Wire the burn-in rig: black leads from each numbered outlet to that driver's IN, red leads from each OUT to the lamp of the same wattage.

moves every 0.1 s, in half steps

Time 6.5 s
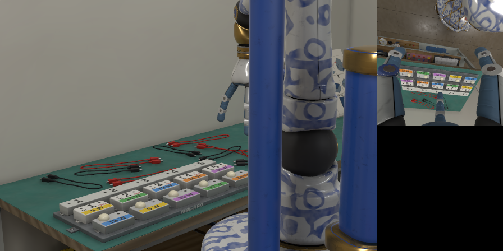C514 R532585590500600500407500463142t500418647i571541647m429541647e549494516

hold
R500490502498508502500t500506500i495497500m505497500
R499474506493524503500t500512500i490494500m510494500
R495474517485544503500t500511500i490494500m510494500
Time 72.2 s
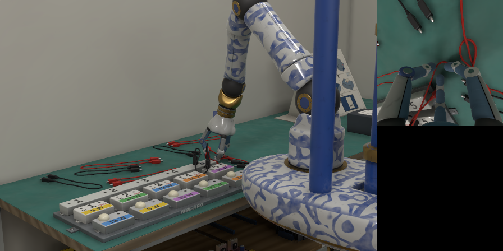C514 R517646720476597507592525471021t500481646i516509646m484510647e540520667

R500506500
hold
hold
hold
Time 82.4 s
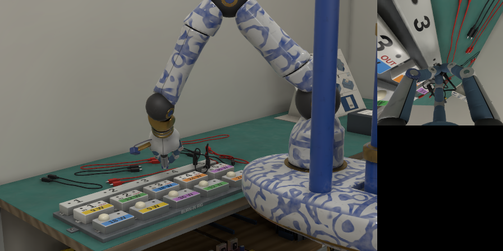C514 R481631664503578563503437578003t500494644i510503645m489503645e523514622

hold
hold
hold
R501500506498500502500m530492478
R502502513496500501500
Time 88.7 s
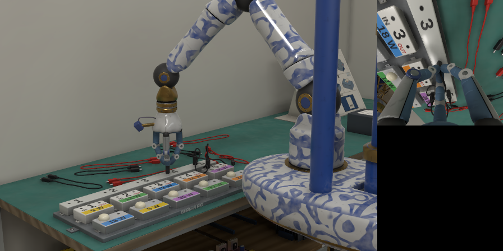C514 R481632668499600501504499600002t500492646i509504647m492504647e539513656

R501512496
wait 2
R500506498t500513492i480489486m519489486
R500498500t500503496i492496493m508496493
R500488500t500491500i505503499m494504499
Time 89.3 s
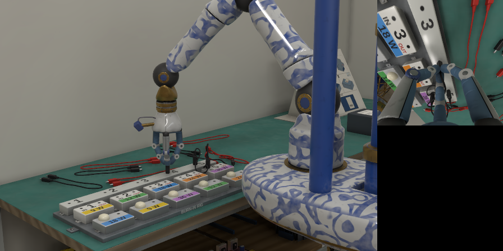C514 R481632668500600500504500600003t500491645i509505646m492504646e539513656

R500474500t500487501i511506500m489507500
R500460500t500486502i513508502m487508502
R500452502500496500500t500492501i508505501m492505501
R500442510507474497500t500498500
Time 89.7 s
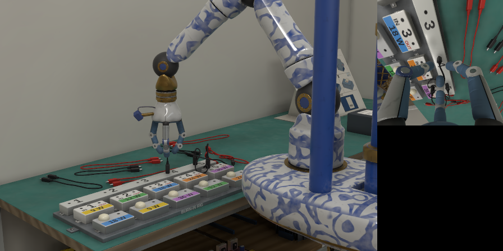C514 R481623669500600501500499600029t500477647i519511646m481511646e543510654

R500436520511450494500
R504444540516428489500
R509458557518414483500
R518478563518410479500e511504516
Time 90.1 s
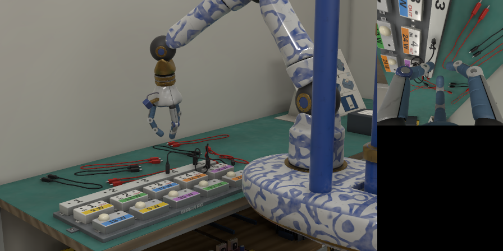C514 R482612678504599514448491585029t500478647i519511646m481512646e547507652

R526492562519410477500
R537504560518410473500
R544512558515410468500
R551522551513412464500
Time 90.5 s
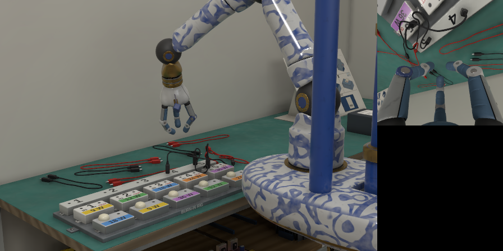C514 R491614692510595530406499533029t500478647i519511646m481512646e549508655

R560528547514412460500
R567534540513414458500
R573538535511416453500e510502512
R580544530508418451500
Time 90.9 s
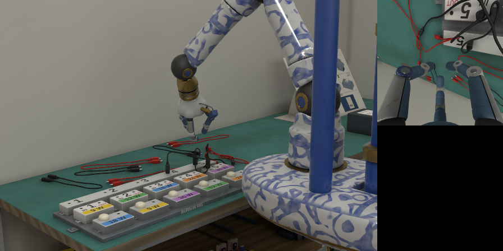C514 R505621701515588546409530472029t500478647i519511646m480512646e551508657

R583550525508422449500
R584556517507426446500
R581558512505432446500
R569556510504444452500
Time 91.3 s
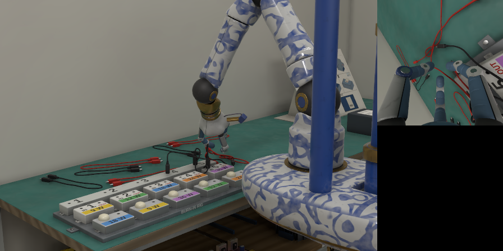C514 R523632705519579558452559435029t500478647i519511646m480512646e550511661

R555550509504456460500
R537542509503472474500
R520530510501486486500
R509516508501494494500
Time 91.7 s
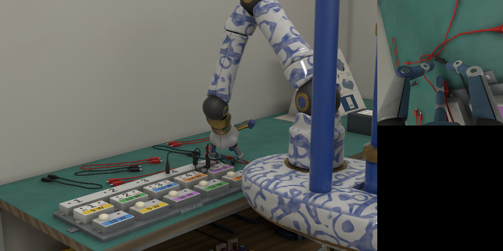C514 R530640707521575563476566429029t500478647i519511646m480512646e545517667

R503506505
R502502500
hold
hold
hold
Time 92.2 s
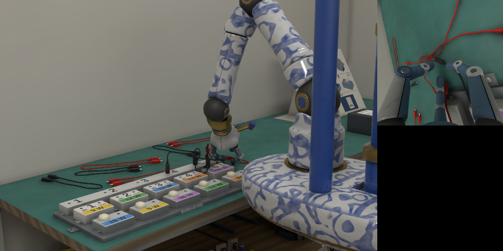C514 R530641707521574564476567430029t500478647i519511646m480512646e545518667

R512506523500496498500
R522514541500492498500
R519522538e514518529
R507526524
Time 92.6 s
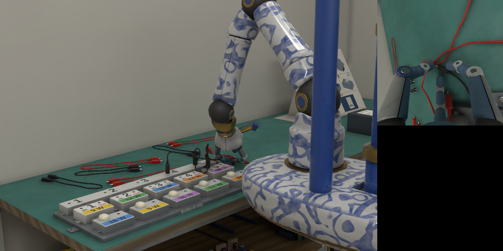C514 R533644714519574564479567429029t500478647i519511646m480512646e547520671

R502526511
R499518504
R500510500m500500501
Ri500502501
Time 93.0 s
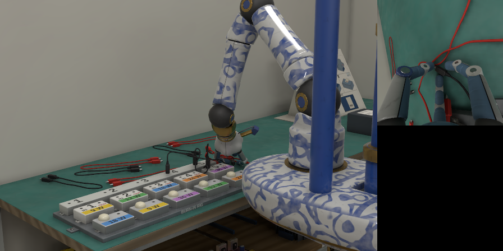C514 R533647715519574564480567429026t500478647i519508645m481508645e546523674

Ri500504502m500503502
Rm499504502
Rt500503500i499504502m501503502
R502508502t500505500i496501501m504501501
R502510502t500505500
R500510502t500505500i496501501m504501501
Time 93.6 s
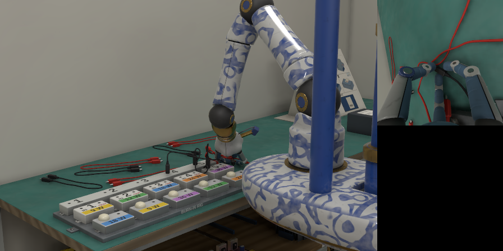C514 R533648715519574564479567429018t500482647i516505645m485505645e546523674

Rt500505500i496502501m504501501
Rt500505500i496502501m504502501
R502506502t500505500i498504501m500504501
Rt500501500i499504501m501504501
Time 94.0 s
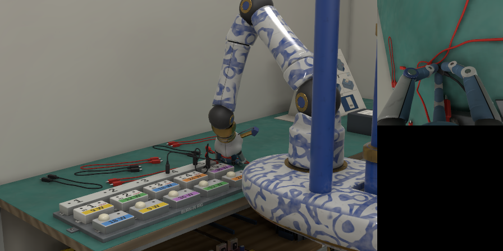C514 R533648715519574565479567429011t500487647i513503645m487504646e546524675

Rt500507496i490499496m510498496
Rt500515491i481493489m520493489
Rt500520487i474490482m526489482
Rt500519489i476490484
Rt500517490
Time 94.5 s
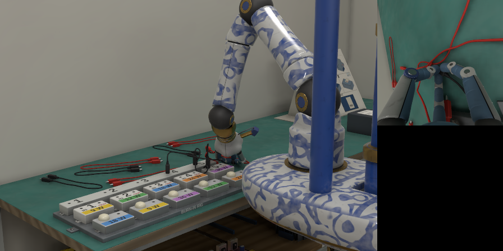C514 R533648715519574565479568429005t500492644i511502644m488503645e546524675

Rt500515491m526490482
Rt500514492
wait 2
Ri476491484
hold
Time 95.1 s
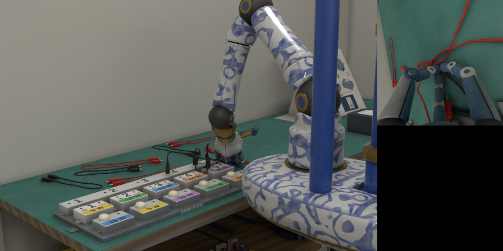C514 R533648715519573565480568429005t500492644i511502644m489502645e545524675

R500500498
R500492498
R500484498
R500474498500502502500t500511494i476492483m527490481
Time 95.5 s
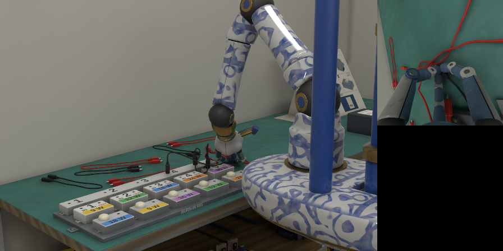C514 R533646715519574565480567429003t500494643i511502644m489503645e546522673

R496460499502512511500
R490446500504522519500
R474430497508538532500
R457418491512552543500t500509495i475492483m528490480
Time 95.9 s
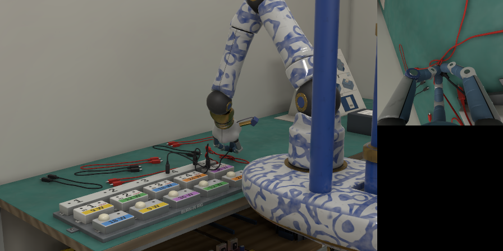C514 R532637715519574564465566434003t500494643i511502644m489503645e551514666

R440416482516562554500
R430422472516570560500
R426432461516574562500
R426444453516574562500m529491480
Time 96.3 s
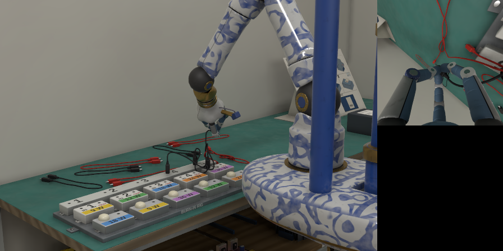C514 R517619709519575563412542476003t500494643i511503644m489503645e552507655

R428454443518574563500
R433464436518574561500e478498477
R439476429516576560500
R444486423516574560500t500513492i477490484m525489483
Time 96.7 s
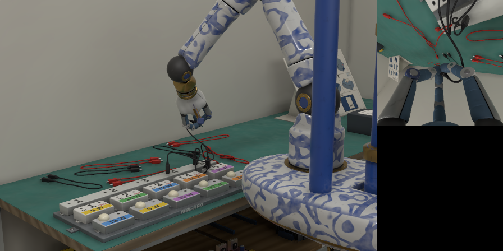C514 R502611695519576562405498532003t500494643i511503644m489503645e548505649

R449494416516574560500
R455504409518576563500
R464516407516576562500
R470528406516576560500
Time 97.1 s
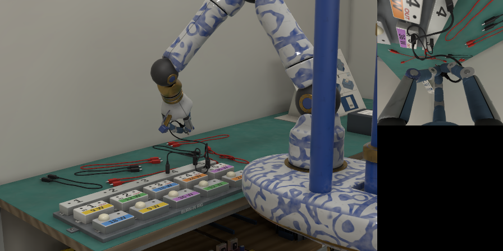C514 R493611676519577561447456572002t500495643i510502644m488503645e540507643

R479542410515572558500
R487554414516568554500
R495558434513558546500e452528484
R499556453509546535500
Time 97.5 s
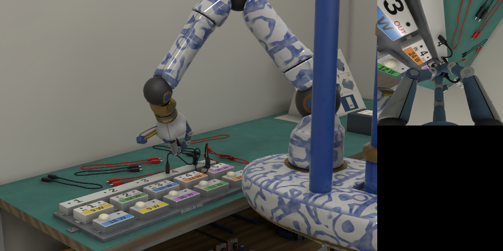C514 R490622659519577561505437578002t500495643i510502644m488503645e529512637

R501548474504528523500
R500536488502514513500
R500522498
R500510500
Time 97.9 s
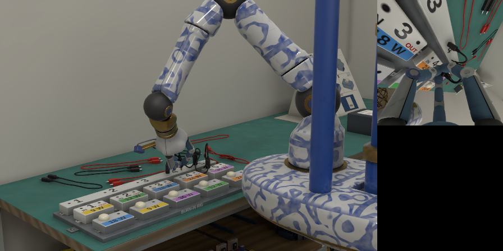C514 R490630655519578560523437574002t500495643i510502644m488503645e524516636

hold
hold
hold
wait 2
R502504502500500510500
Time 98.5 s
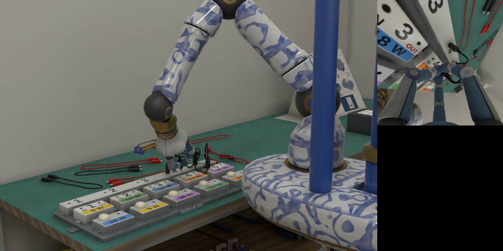C514 R490630655519578560523437574002t500495643i510502644m488503645e524516636

R501508504500500520500
R502514502501500516500
R500518500
R498516500
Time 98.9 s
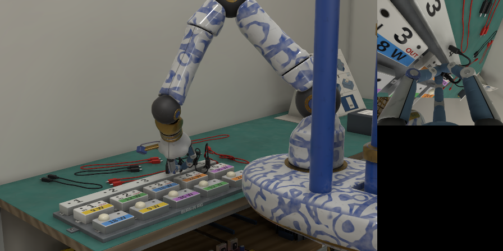C514 R490633655511579560529440574002t500495643i510502644m488503645e524515636

R500512502
R502514500
R500516500
R500516500
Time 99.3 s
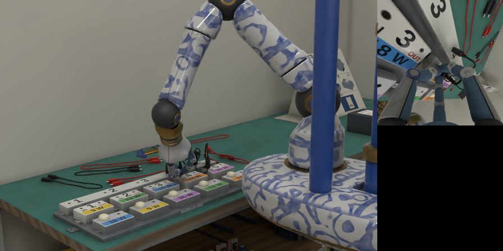C514 R490636655511579560529439574002t500496642i511502644m489504645e522517636

R500518502
hold
Rt500509495i475491484m524486483
Rt500507496i477494486m524487483
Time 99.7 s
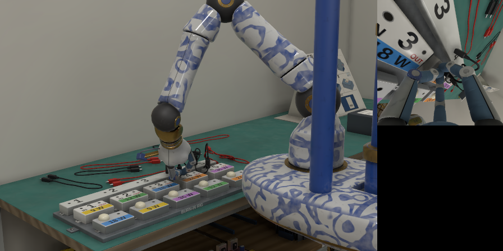C514 R490637655511579560529439574000t500500640i511499643m491505645e521518636

Ri476494485
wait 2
R500502502t500504497i480493487m521489485
R500500500t500495502i490498495m510495494
R500496500t500484505i503506501m497503500
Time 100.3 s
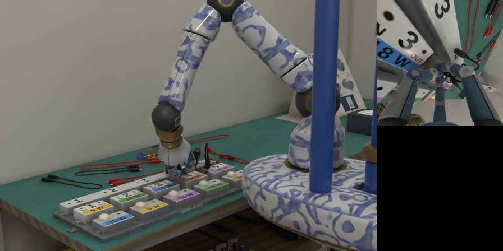C514 R490637655511579560529439574000t500498641i512498644m491504644e521518636

R500492502496500501500t500481506i507509503m492506502
R501486506477500504500m490507502
R505480513454500507500i506508502m492506502
R507476516443500511500i501506501m497502501
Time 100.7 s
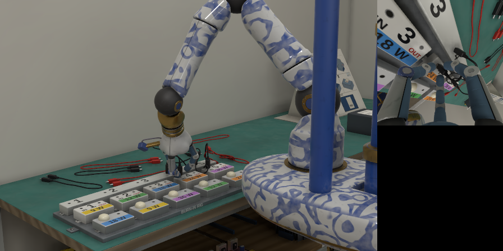C514 R491634656508591541531458585024t500481646i518507646m482511646e529513641

R505478515440498513500e589472575
R505480517440498513500i499502500m501499500e587490587
R504482519445500511500
R502486511464500507500
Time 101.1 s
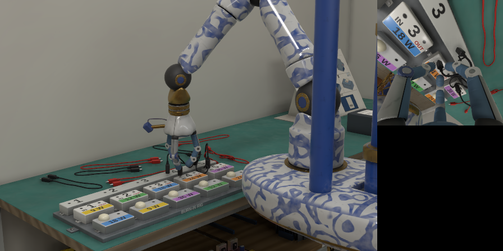C514 R491631658501600503532496595024t500480646i517510646m482510647e547510657

R499492504485500503500
hold
hold
hold
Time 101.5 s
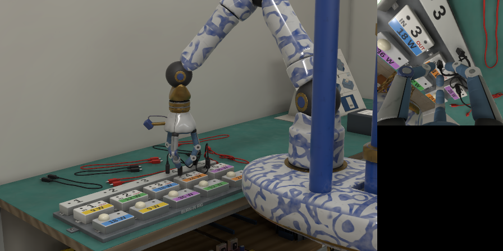C514 R491630658500600500532500595024t500480646i517510646m483510647e549510660

R499502496t500504500i497498500m504497500
R497504493
R499502494t500504500i496498500m505497500
Rt500504500i496498500m505498500
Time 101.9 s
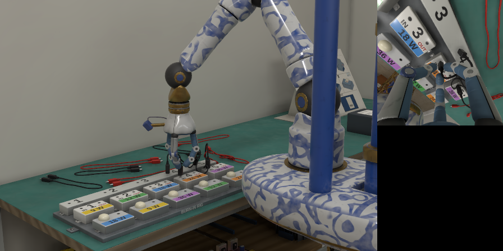C514 R491631657500600500532500595015t500484646i514508646m487507647e548510660

Rt500504500i496498500m505498500
Rt500504500i496498500m505497500
Rt500504500i496498500m505497499
Rt500504500i496497500m505497499
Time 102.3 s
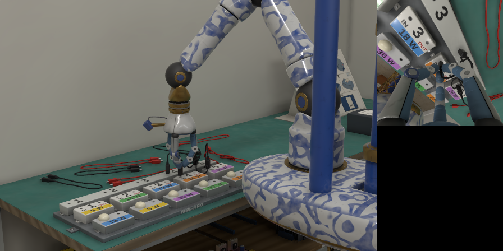C514 R491631657500600500532500595006t500489646i511506647m491505647e549510660

Rt500504500i495497500m501500499
Rt500504500i499500499
Rt500503498i494497497m507497497
R502502502t500510494i486492491m515492491
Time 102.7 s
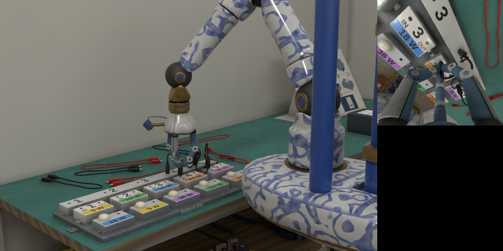C514 R491631657500600500532500595003t500492646i510505647m491505647e549510660

R501504504t500514491i480488486m521488486
R501508504t500515491i478488485m523488485
R500512500t500515491i477488484m523487484
R498516498
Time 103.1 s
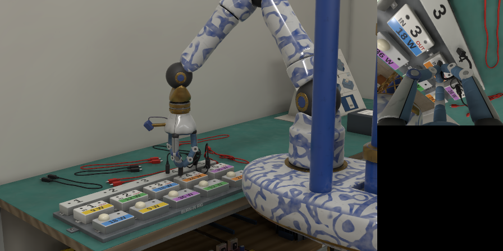C514 R491631658500600501532499595002t500494645i510505647m492504647e549510660

R498522498
R498526498
R498530498
hold
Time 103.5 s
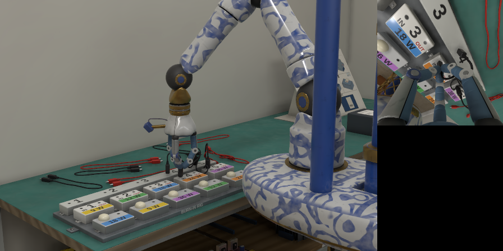C514 R491632658500600501532499595002t500494645i509505646m491504647e547511660

hold
R500518498
R500510498
R500508498
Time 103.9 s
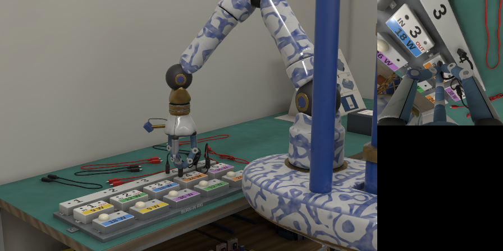C514 R491632658500600501532499595002t500494645i509505647m491504647e548511660

hold
hold
R500504500t500512493i480489486m521489485
R500498500t500501498i491495494m509496493
R500488500t500489501i505503499m495504499
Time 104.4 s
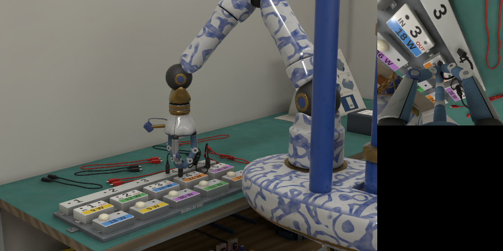C514 R491632658500600501532499595002t500493645i510505647m491504647e548511660

R500476500t500485501i509506500m490507500
R500460500t500485502i511508501m488508501
R502452502t500492501i508505501m491505501
R503446515t500498500i503502500m496502500e535484491
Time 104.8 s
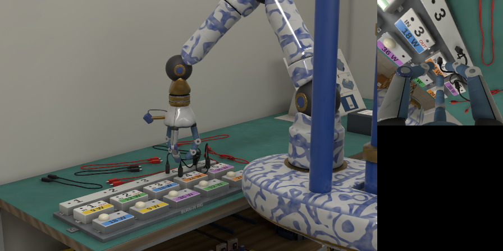C514 R491624658500600500532500595028t500477647i519511646m482511646e552507657

R505448534t500501500
R507462565
R510482592
R512500613498504500500
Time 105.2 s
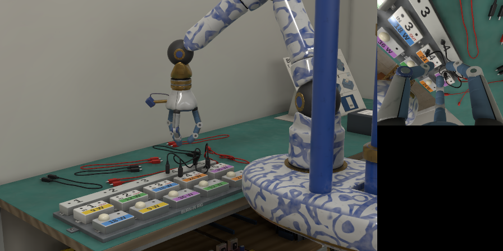C514 R492616671500600500532500595028t500478647i519511646m480511646e558507659

R515512619500506500500
R514520621500512500500e507538558
R514526621502516500500m501500500e504542560
R515530619502520500500e499546555
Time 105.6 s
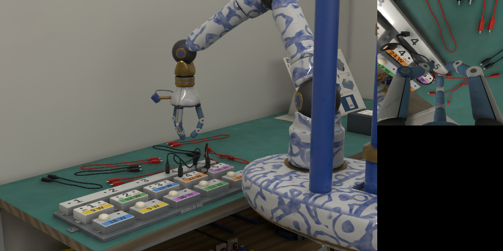C514 R495620696500600499540501592028t500478647i519511646m481511646e560515671

R515532619502522500500e496550552
R513534617502526500500e492556551
R514536615502528500500e490558549
R512538604502526500500e487560542
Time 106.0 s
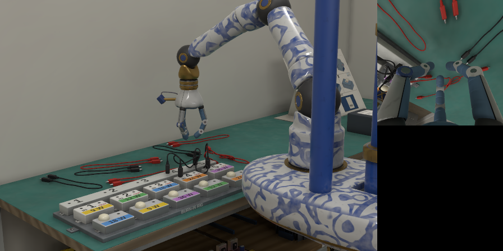C514 R497627721500600498556501583028t500478647i519511646m481511646e559527683

R511540590502524500500e487558536
R506542571504522501500e486552530
R504540552504520501500
R502536533502514500500
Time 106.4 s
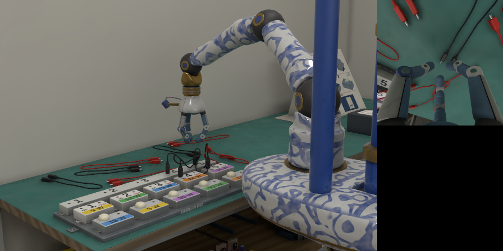C514 R499635737500600499568501573028t500478647i519511646m481511646e556538690

R501528516502508500500
R499518506
hold
R500502500
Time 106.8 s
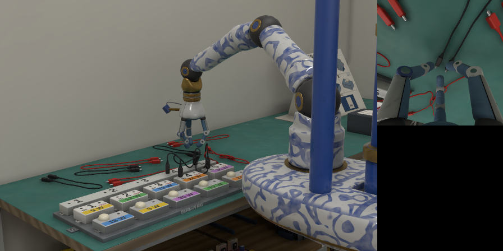C514 R499640739500600500571500571028t500478647i519511646m481511646e555541691

hold
hold
R500510500500494500500
R498522500500488498500
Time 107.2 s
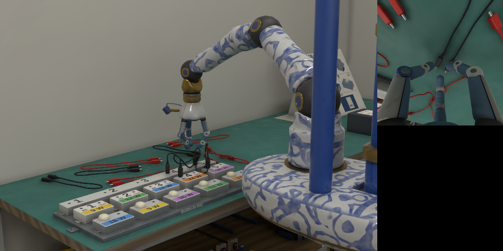C514 R499641739500600500569500573028t500478647i519511646m481511646e555542691

R498526502500486498500
R498526502500486500500
R500524500
R500520500
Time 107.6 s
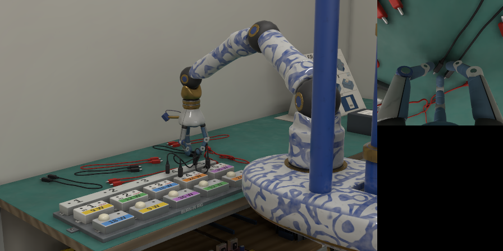C514 R499647739500600500563500578028t500478647i519511646m481511646e554545692

R500514500
R500508500
R500504500
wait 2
R500504500t500505500i496498500m503498500
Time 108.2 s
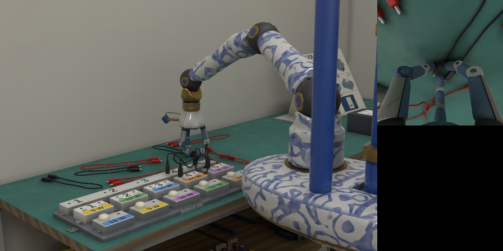C514 R499648739500600500563500578027t500478646i519511646m481511646e553546693

R500506500
Rm503498500
Rt500505500i496498500m504498500
Rt500505500i496498500m504498500
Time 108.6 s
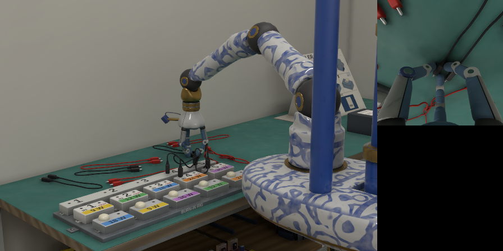C514 R498648739500600499563501578019t500482647i515509646m485509646e553546693

Rm504498500
Rt500501499i501500500m504497500
R504506503t500504498i497498499m502498499
R504502503t500510496i491494495m507495495
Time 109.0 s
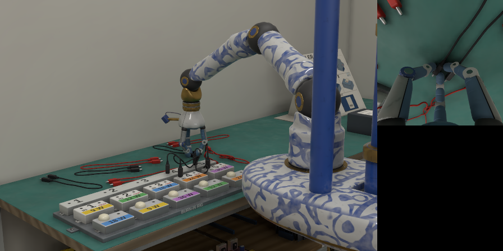C514 R499648739500600499563501578016t500482647i513508646m488507646e553546693

R502492502t500515493i485491491m512493492
R500480500t500515493i486490491m513491491
R499472496502494500500i492491494m509491494
R497476483500464500500i492492494m509492494e515484497
